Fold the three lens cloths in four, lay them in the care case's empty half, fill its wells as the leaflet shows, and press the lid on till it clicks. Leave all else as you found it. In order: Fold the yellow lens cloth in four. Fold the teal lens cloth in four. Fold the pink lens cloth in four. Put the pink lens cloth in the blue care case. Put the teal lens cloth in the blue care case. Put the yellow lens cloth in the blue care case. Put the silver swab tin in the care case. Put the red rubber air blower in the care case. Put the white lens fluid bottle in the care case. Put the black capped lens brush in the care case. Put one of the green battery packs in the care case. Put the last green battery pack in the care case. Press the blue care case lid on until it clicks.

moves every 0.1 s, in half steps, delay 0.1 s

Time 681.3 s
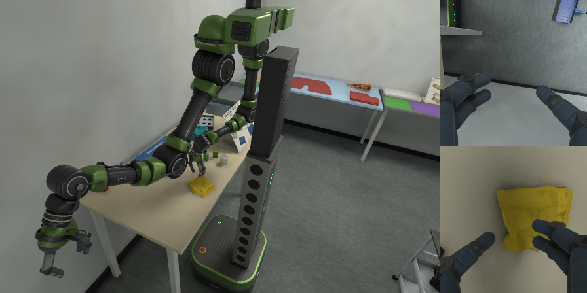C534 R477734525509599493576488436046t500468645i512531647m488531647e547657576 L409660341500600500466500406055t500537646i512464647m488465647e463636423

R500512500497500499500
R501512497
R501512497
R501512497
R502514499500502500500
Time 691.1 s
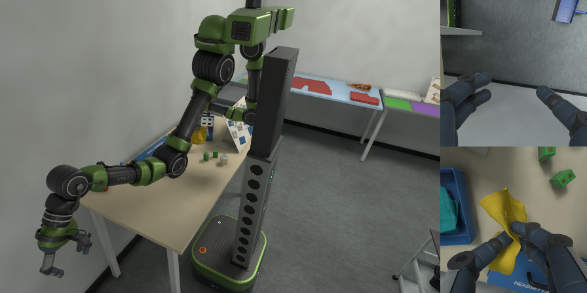C534 R472707611501600500503500400000t500492645i512505647m488505647e555657569 L409660341500600500466500406055t500537646i512464647m488465647e463636423

hold
hold
hold
hold
hold
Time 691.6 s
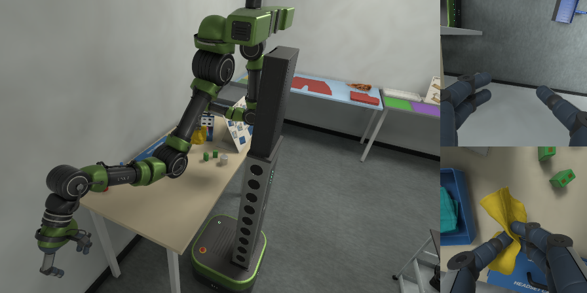C534 R472707611501600500503500400000t500492645i512505647m488505647e555657569 L409660341500600500466500406055t500537646i512464647m488465647e463636423

R502502506500502500500
R502506510
R502510514500504500500
R503514518
R504518524498504501500
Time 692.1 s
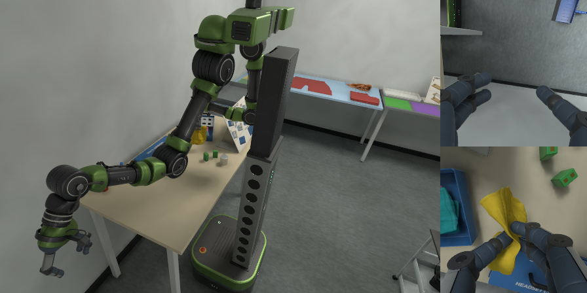C534 R472709612501600500502500400000t500492645i512505647m488505647e554657569 L409660341500600500466500406055t500537646i512464647m488465647e463636423

R504522529498504501500
R503526532497506503500
R503528533
R503532533496502502500
R504534531496502500500
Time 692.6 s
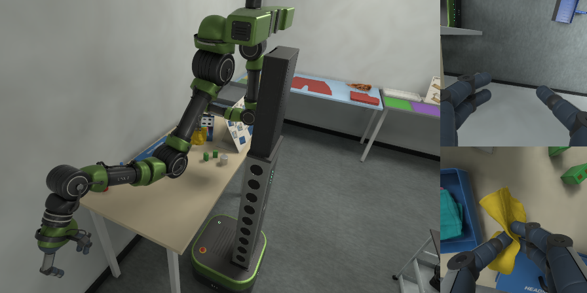C534 R472714618500600498499498400000t500492645i512505647m488505647e551657569 L409660341500600500466500406055t500537646i512464647m488465647e463636423

R504536529494500501500
R503538527494500501500
R503536527494500501500
R504536529494500501500
R503532533492500501500
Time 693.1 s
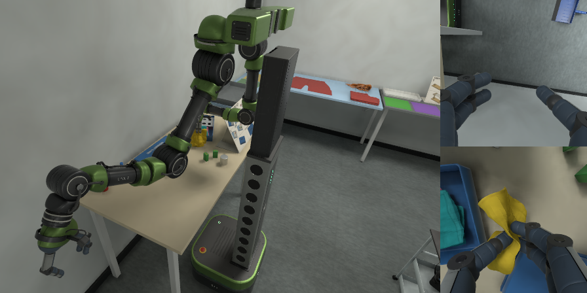C534 R472722624500600493499493400000t500492645i512505647m488505647e547657571 L409660341500600500466500406055t500537646i512464647m488465647e463636423

R503528538492500501500
R503522542492500501500
R503520542491500499500
R504516544491500499500
R504514544491500499500
